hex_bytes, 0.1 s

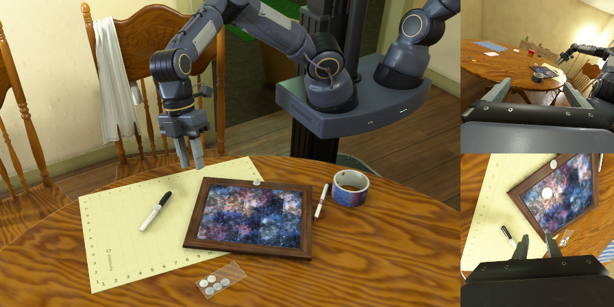R -103 652 818, 16 93 -32, 79 -32 -52, 35. L 646 569 1033, -81 7 -58, -58 -26 77, 110. Camera 779, -1 61 79, 100 2 0

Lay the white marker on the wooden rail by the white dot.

77C74B88987D774779B3E800800800800800800000
